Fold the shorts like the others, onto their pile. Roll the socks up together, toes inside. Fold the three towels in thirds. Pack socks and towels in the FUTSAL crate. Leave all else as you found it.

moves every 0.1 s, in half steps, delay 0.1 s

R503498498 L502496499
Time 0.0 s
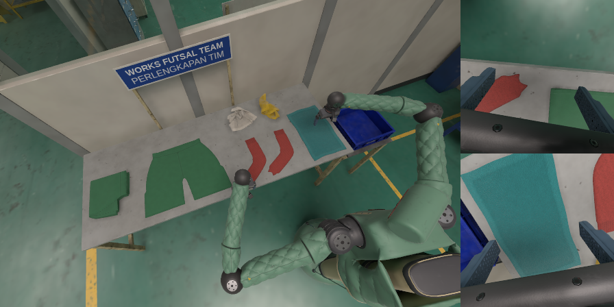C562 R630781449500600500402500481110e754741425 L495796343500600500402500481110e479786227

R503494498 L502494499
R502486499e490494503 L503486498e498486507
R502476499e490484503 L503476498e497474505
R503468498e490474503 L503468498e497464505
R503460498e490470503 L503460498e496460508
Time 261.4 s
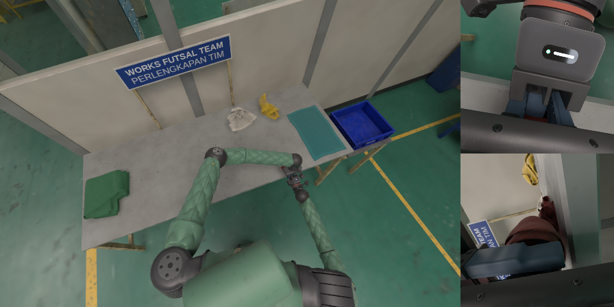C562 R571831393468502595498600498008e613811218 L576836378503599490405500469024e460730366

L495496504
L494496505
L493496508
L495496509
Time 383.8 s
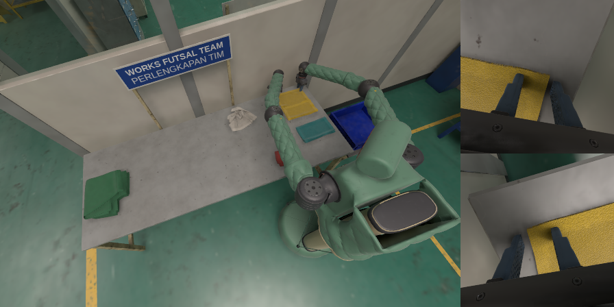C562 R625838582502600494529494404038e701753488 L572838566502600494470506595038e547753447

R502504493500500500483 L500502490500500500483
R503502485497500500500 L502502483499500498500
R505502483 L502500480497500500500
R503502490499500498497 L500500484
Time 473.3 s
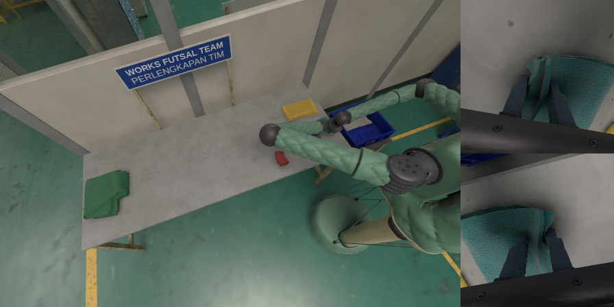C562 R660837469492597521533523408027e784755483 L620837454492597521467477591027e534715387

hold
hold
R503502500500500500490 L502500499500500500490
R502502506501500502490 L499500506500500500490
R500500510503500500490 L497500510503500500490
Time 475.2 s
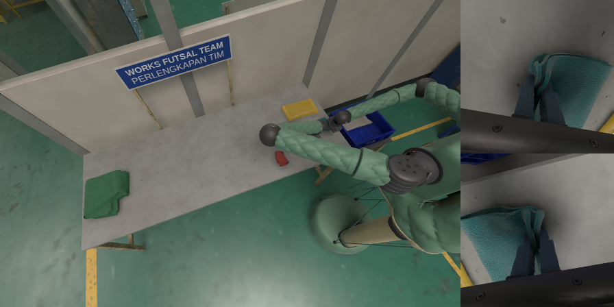C562 R659835471492597522534523409008e784753484 L620834457492597522466477591010e534713387

R498438517493500498500 L497436515492498499500
R496428521492500496500 L495428519492500499500e499450508
R495430522492500496500 L493430523490500497500e504454512
R494430528492500496500 L492432529490500497500e506458513
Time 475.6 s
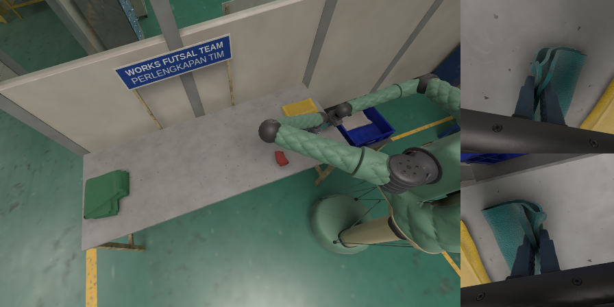C562 R658822476494599516534517408008e784746487 L618821461494599515466483592010e534704387

R492434532492502496500 L491434533492500496500e506460513
R493442536490502497500e488490507 L492442535492500496500e508470514
R492442542490500497500e487464513 L490440542490500497500
R495444542492500496500 L492444545490502497500
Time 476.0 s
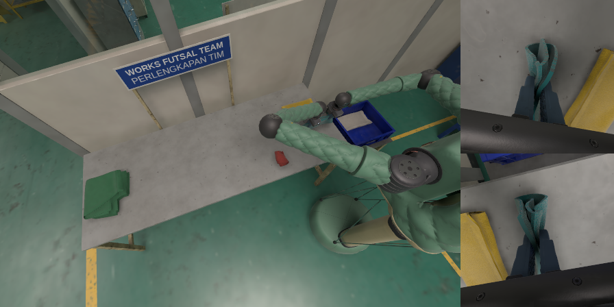C562 R656809483496600509534510406008e783740490 L616809469497600509465490593010e534696389

R498442545492502496500 L497444544490502497500
R513446538492502496500 L511446540492502499500
R530446535493502498500 L527446537492502499500
R547454529493502498500 L545454533
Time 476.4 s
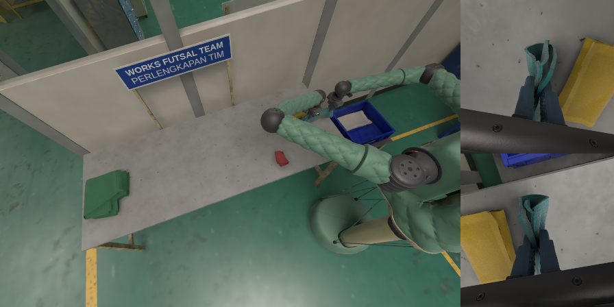C562 R658798492499600504533504406008e785732491 L618798478499600503467497594010e538691394

R558464528 L553462532496500498500e539492556
R565474527496502498500e547486495 L562474527496502498500e542496562
R567484526496502498500e549486491 L566484524494502499500e546504561
R568490525 L567492523e548506564
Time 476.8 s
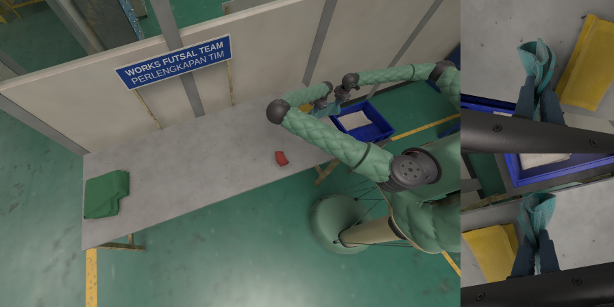C562 R670792498499600500532500405008e796728490 L630792485500600500468500595010e545688404

R570500521 L567500520
R572496522 L570498521
R572494522 L570498521
R572498522e553492483 L570500521e552514556
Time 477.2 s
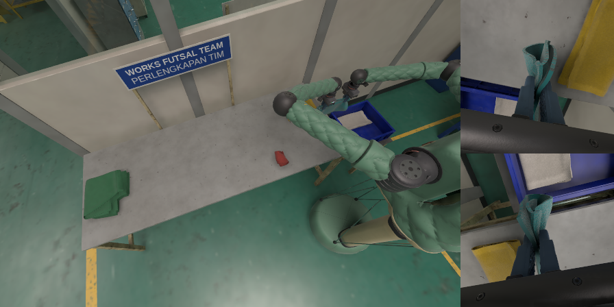C562 R685792503500600500532500405008e810727487 L645792489500600499468501595010e554689415

R570498521e549490484 L567498520e553512557
R569496522e547492483 L567498520e552514553
R569498522e548494480 L569498519e556518548
R567498520 L566498519e557516549
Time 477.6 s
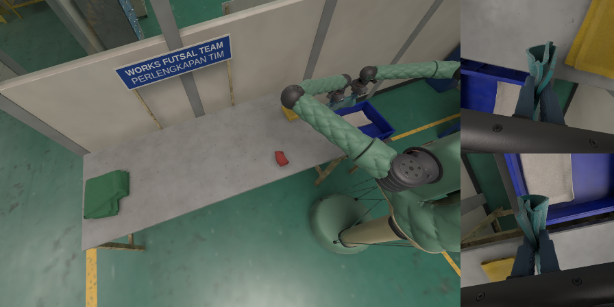C562 R700792508499600500532500405008e823724482 L659792494499600499468501595010e565690425

R567496520 L567500520e559516548
R567496520 L567500520e560518547
R567498520 L566498519e557522542
R567498520 L566498519e558522541
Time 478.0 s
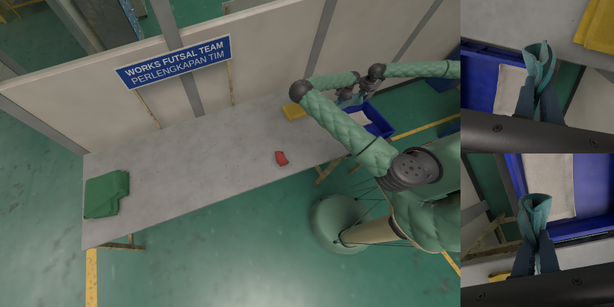C562 R714793513500600500532500405008e835722476 L674792499499600499468501595010e576691434

R566502519 L565504517e560524539
R568504518 L566508519e565520540
R566508519 L563510518
R563516518 L562516517
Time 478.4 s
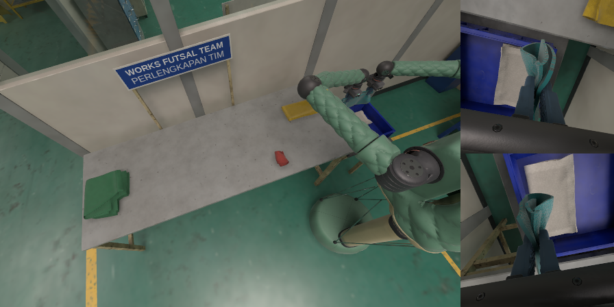C562 R729794518500600500532500405008e845720470 L689794504499600499468501595010e588693441

R559524517 L559526517
R547542511502500499500 L546542512503500500500
R532556508503500500500e500512497 L529558508e545546521
R514564504504500502500e494524499 L512566503504500499500e536548513
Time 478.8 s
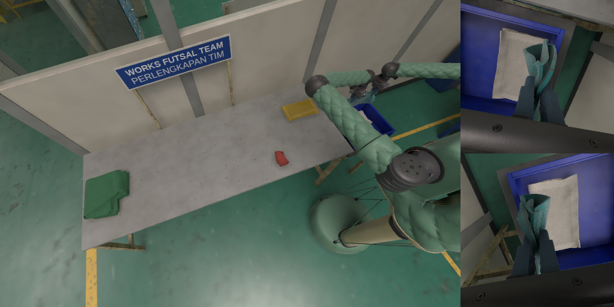C562 R739803521499600500532501405008e850721466 L699803507499600500468500595010e598700446

R505566503506500501500 L502570503506500501500e529550510
R500568503506500501500 L497570505507500502500e527550509
R498564507507500502500 L495568507507500502500
R496552508507500502500 L494556505505500503500
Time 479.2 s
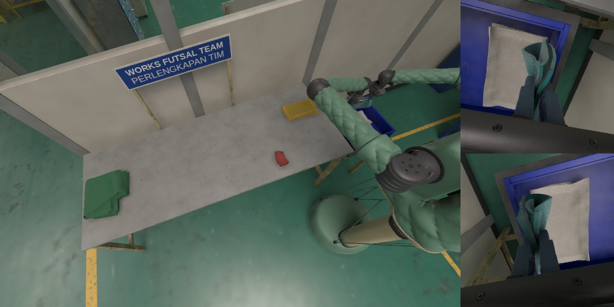C562 R740818522498600504532504405008e849727465 L700818509498600504468496595010e602708448

R497536505506500501500 L494538505504500502500
R497516502 L494518502
R499504498
hold
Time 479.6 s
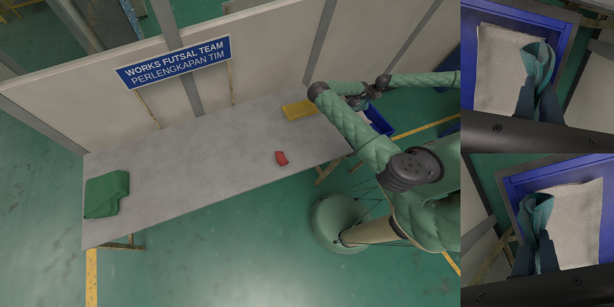C562 R739824524498600506532507405008e848730465 L699823510498600506468494594010e603711448

hold
hold
hold
hold
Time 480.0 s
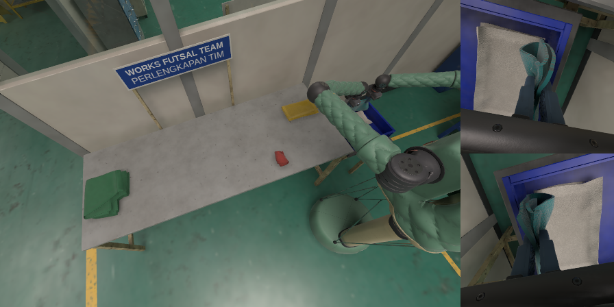C562 R739824523498600506532507405008e848730465 L699823510498600506468494594010e603711448

hold
hold
hold
hold
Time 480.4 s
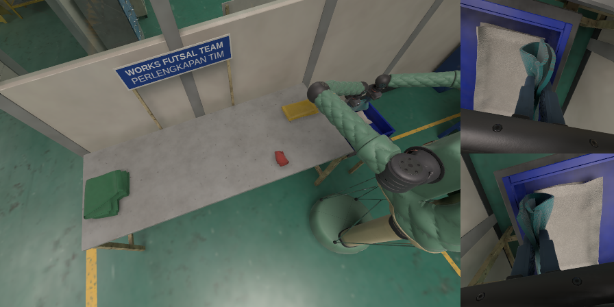C562 R739824523498600506532507405008e848730465 L699823510498600506468494594010e603711448

hold
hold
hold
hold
